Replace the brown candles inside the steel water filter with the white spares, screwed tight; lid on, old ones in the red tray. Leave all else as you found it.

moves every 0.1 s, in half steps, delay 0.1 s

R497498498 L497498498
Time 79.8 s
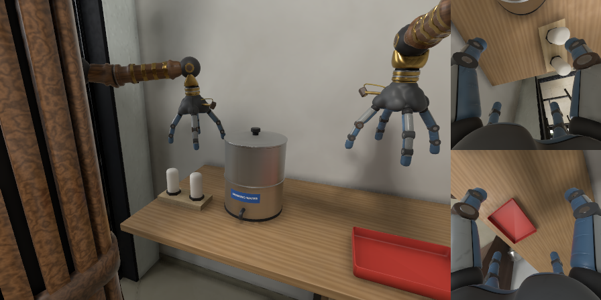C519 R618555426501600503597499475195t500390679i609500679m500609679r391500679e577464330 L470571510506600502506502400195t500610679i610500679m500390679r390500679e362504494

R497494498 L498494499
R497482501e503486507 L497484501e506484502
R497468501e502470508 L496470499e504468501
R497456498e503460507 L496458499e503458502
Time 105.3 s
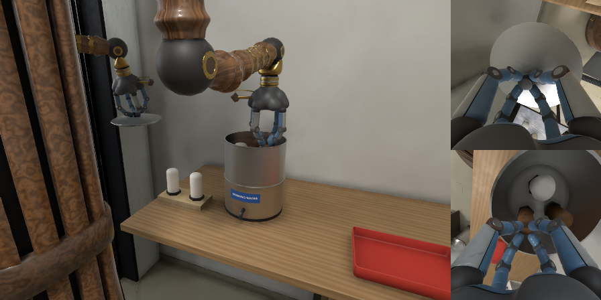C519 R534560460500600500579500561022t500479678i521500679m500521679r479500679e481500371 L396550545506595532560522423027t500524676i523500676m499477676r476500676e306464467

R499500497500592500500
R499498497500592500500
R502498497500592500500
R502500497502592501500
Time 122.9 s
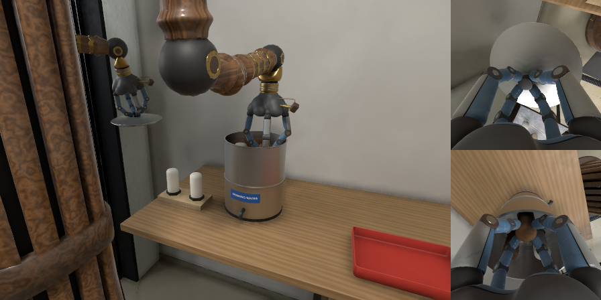C519 R534565461500600500401500517039t500471678i529501677m500530678r471499678e483500370 L396550545506595532560522423027t500524676i523500676m500477676r476500676e306464467

R502488497
hold
hold
R499496497
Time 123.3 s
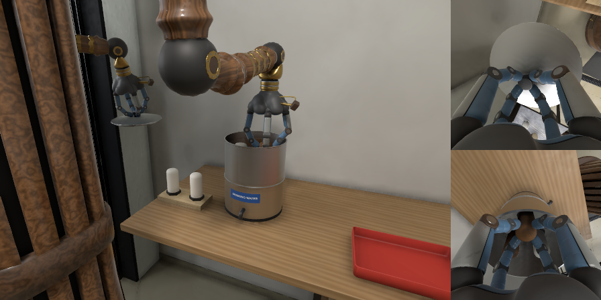C519 R534563460500600500401500516039t500471678i530501677m500530678r471500678e483500370 L397550545506594532560523423027t500524676i523500676m500477676r476500676e306464467

hold
R499486497
R499458494503500499500
R498432489508500496500
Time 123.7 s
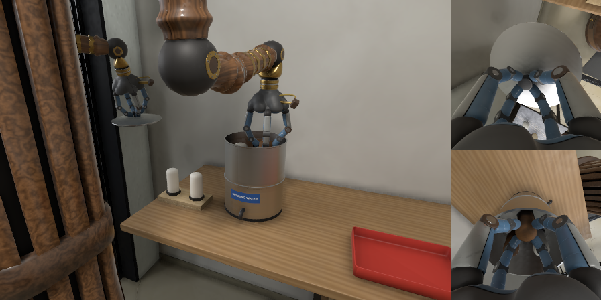C519 R534559460500600501401500516039t500471678i530501677m500530678r471500678e482500369 L397550545506595532560522423027t500524676i523500676m500477676r476500676e306464467

R492414480516500491500e462502474
R493404478521502487500
R507400486521506487500
R528410502518508491500
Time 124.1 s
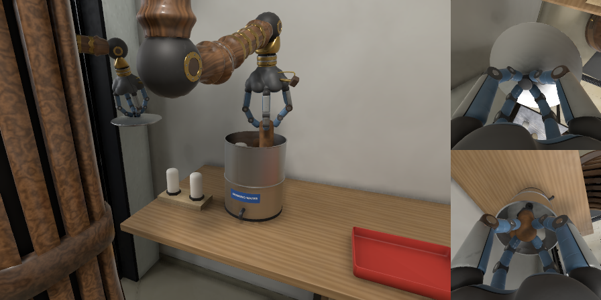C519 R533541458508599513402505518039t500471678i530501677m500530678r471500678e475500364 L396550545506595532560522423027t500524676i523500676m500477676r476500676e306464467

R553426521514512493500
R572438526511516495500
R583448509508520496500
R586460483507520497500
